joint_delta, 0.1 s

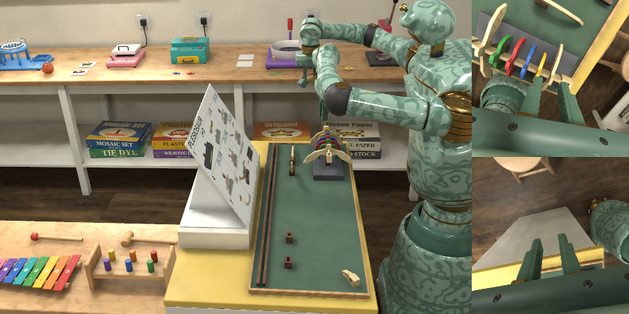R joints 105 68 -77 104 -133 130 80, 491 -376 180, 0 0 -100, -100 0 0, 24. L joints 111 -4 -86 85 135 -116 -39, 445 -98 168, 1 0 -100, 21 -98 0, 24. Torso joints 215. Base. Camera 516 1536 927, 13 -86 -49, -99 -12 -5

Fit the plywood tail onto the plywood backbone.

L523516488478519508553500 B500500500
